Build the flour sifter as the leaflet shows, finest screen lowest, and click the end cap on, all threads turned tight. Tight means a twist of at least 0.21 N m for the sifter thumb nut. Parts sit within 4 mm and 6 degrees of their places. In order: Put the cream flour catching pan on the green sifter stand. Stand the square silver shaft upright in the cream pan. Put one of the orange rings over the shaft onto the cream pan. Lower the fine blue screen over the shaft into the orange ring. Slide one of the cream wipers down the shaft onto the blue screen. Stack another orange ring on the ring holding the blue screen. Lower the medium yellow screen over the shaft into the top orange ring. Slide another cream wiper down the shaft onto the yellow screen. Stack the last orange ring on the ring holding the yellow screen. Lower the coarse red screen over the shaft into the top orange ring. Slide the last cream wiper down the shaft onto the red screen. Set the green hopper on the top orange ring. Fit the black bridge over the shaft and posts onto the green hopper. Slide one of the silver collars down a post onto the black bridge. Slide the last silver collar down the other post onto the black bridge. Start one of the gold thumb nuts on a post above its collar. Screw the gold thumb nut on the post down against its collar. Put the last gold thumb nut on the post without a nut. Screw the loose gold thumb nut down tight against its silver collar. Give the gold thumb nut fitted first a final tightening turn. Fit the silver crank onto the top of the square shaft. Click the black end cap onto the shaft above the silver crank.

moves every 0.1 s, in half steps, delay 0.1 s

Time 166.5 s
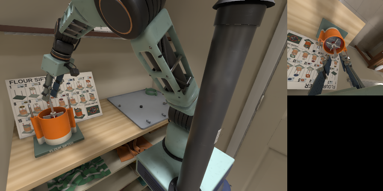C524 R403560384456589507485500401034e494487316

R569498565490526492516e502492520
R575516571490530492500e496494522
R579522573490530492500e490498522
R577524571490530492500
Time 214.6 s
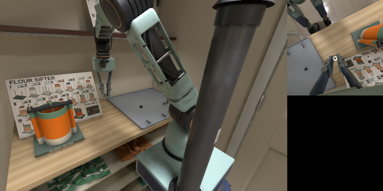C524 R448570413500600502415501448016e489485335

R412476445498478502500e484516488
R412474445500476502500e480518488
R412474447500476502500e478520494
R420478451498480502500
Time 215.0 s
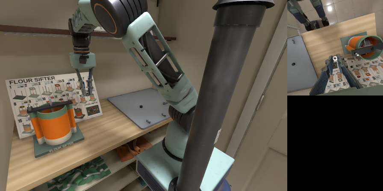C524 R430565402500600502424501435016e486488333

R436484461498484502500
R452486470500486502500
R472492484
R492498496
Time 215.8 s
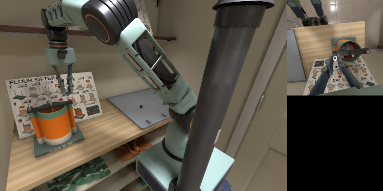C524 R415560393499600501433500425016e481492334

R500508500
R500510500
R500512500
R500510500
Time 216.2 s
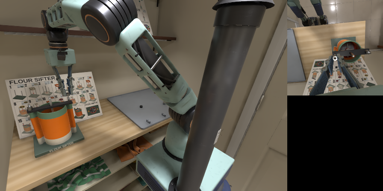C524 R415562393499600501433500425016e481492333

R500510500
R500510500
R500510502
R500510500
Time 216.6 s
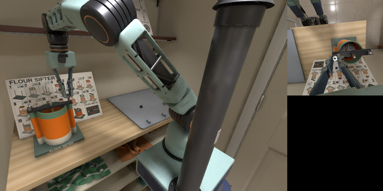C524 R415565393499600501433500425016e480493333

R500510500
R500510500
R500510500
R500510500
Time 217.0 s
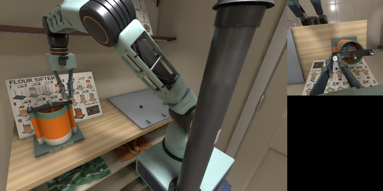C524 R415567393499600501433500425016e480493333

R500510500
R500510500e492508494
R500508500e492508494
R500506500e496502498
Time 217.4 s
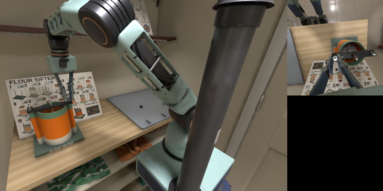C524 R415569393499600501433500425016e479494332

hold
hold
hold
R500500500500500500513
hold
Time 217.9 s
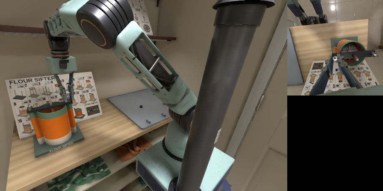C524 R415569393499600501433500425016e479494332

hold
hold
hold
hold
R500472500
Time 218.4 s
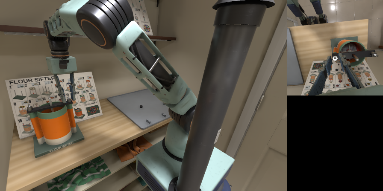C524 R415569393499600501433500425029e479494332

R504446502500498500500
R518440512500496500500
R534450522500494500500
R558474536500490498500
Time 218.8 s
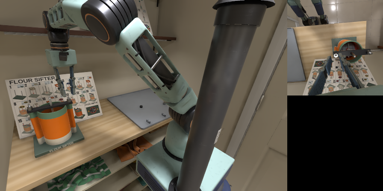C524 R416561394499600501434500424029e482491334

R576498547500486498516e534472510
R584516555500484500500e536472510
R588522555500484500500e536474516
R588524555500484500500e534476520
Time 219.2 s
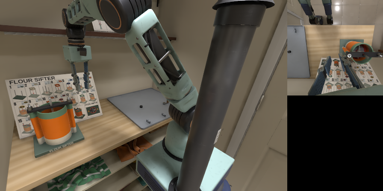C524 R434559405499600501443500418043e492483337

R588526555500484498500e532478522
R588526555500484498500e528480526
R586526555500484498500e528482526
R588524555502484498500e526484528
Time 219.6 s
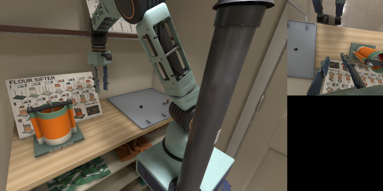C524 R451564415499600501452500412045e497480341

R586524555502486500500e522488530
R586526555500486500500e518490532
R588526555500484498500e516494536
R586526555502484498500e514496536
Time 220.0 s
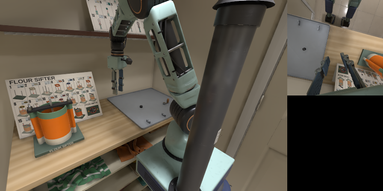C524 R473571429499600500464500407045e503476350

R584524553502484500500e510498536
R586524555500484500500e506502540
R586526555500484498500e502506546
R586526555502484498500e502506546
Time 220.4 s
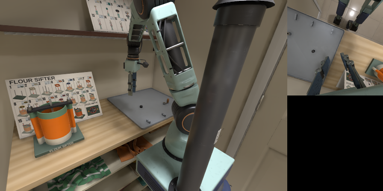C524 R489576439499600500475500403045e504476357

R586524553502484500500e502508550
R586524555502486500500
R586526555502486498500
R586526555500484498500
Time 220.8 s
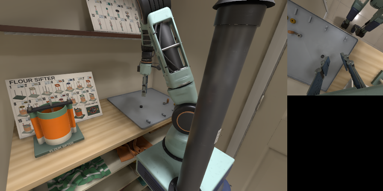C524 R509581451499600501487501401045e505479369

R586524555502484500500e507522564
R586526555502484500500
R584524553502484500500
R588524555502484498500
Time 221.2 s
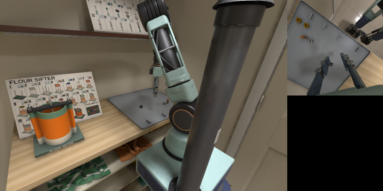C524 R528587463500600500499500400045e507483384

R588526555502484498500
R584526555502484500500e529534566
R586526555502484500500e533538568
R584528553502486500500e542540562
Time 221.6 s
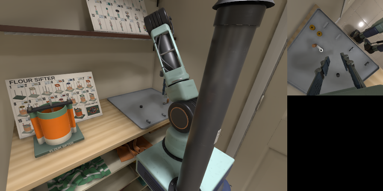C524 R547593474500600500512500401045e514490399

R586530553502486500500e548542560
R580534551502486500500e548544556
R570540547502486498500
R546544528502492498500
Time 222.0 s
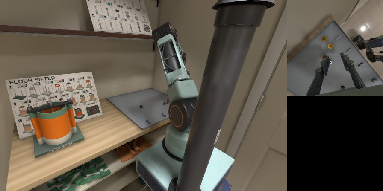C524 R568601487500600500524500403045e527503416

R522540514
R506524504
R500508502502498500500
hold
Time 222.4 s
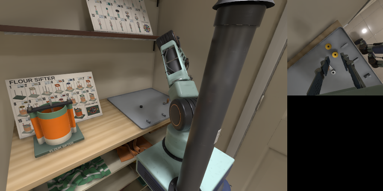C524 R572608490501600500527500404045e529506419

hold
R500514500
R500528500
R500534500
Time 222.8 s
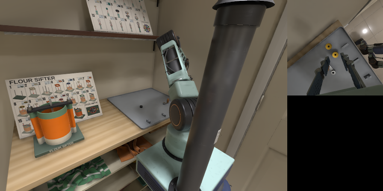C524 R572610490501600501527501404045e529507420

R500532500
R500528500
R500524500
R500516500
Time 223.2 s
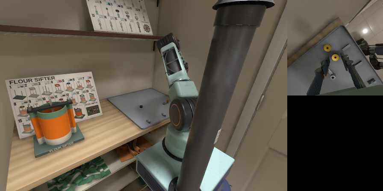C524 R572616490501600501527500404045e530509421

R500506500
hold
R500498500500500500460
R500500500500500500460
R500500500500500500460
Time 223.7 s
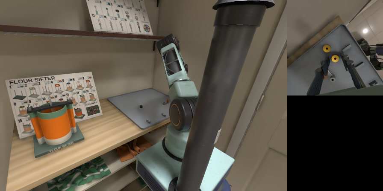C524 R572618490501600501527500404045e530510422

hold
hold
hold
R500500500500500500460
R500500500500500500466
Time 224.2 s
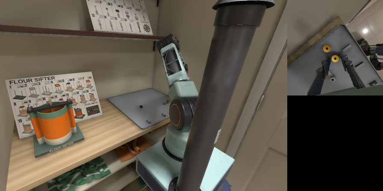C524 R572618490501600501527500404034e530510422

hold
hold
hold
hold
R498472500e490490492
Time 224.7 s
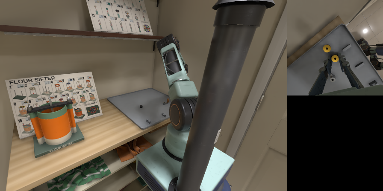C524 R572618490501600501527500404025e530510422

R494446496
R476432480500496500500
R458434464500490500500
R440442450500486498500
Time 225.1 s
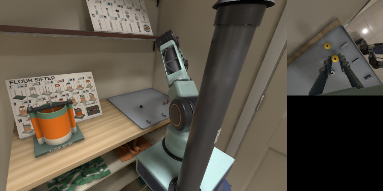C524 R569606487501600501530501404025e526501414

R430454441498484500500e459446436
R422466437498482500500
R421472435498480500500
R421476435498480500500
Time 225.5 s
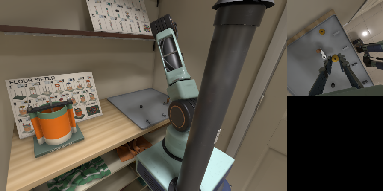C524 R555598476501600502540502408025e519491403

R423476435496482500500
R421476433496482500500e487464428
R421476433498482500500e493466428
R421476433498482502500e503466428
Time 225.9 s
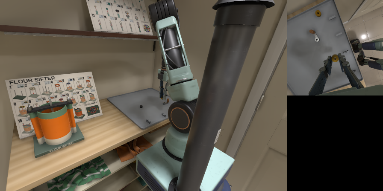C524 R535592460501600502554501416025e515479382

R421476433498482502500e511470430
R423478435498480500500
R420476437498480500500
R421476435498482500500
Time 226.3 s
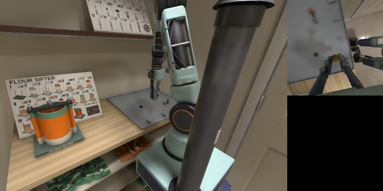C524 R520588448500600502564501423025e518474370

R421476433498482502500
R421476435498482502500
R421476435498482500500
R423478435498482500500
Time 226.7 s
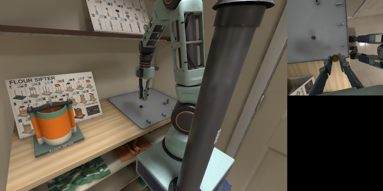C524 R502582434500600501574501433025e526470359

R421478433498480500500
R423476435498480502500
R421476433500482502500
R421476433500482502500
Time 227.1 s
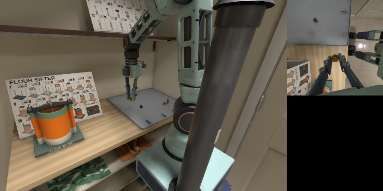C524 R484577419500600501583500444025e530469354

R419476433498482500500
R420476437498482500500
R421478435498480500500
R423478435498482502500
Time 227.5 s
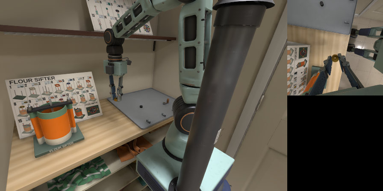C524 R466572405500600501590500456025e529469352

R423476435498482502500
R421476433500482502500e464506484
R421478435500482500500
R421476433498480500500
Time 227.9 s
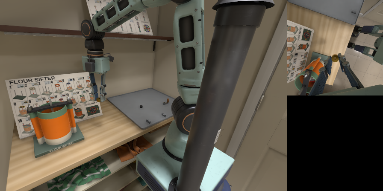C524 R447566389500600501596500471025e520470349

R420476437498480502500
R418478439500482502500
R414480441500482502500
R410486449500480500500
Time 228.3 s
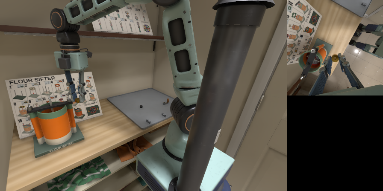C524 R431561377500600501599500483025e512473347

R404488461500480500500
R398494475498480502500e414546491
R398500489498478502500
R400506501500480502500
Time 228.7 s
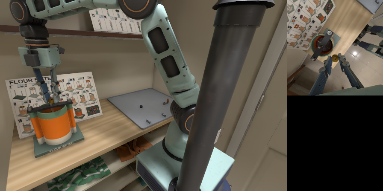C524 R410559368500600501600500499025e494481344

R404508513500482502500
R422508517500486502500
R444508516500490504500
R472504508
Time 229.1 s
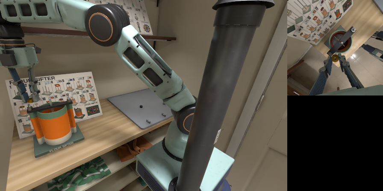C524 R390560370501600501599499513025e475497349

hold
R498498502
R500498502500500500500
hold
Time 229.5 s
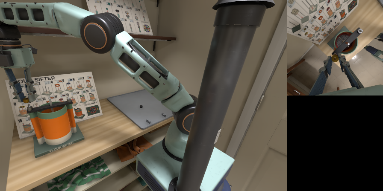C524 R386561371499600501599501515025e472500350

R500500500
R500504500
R500508500
R500510500
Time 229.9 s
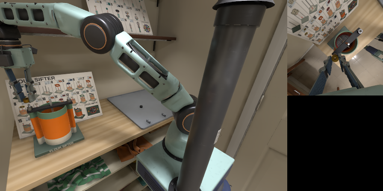C524 R386561371499600501599501515025e472500350

R500510498
R500510498
R500510500
R500510502
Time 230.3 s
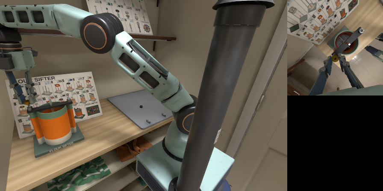C524 R386563371499600501599501515025e472500350

R500510500
R500510500
R500510500
hold
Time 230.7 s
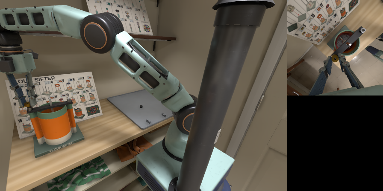C524 R386565371499600501599501515025e472500350

R500500500
hold
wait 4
R500500502500544500500
R500500502500590500500
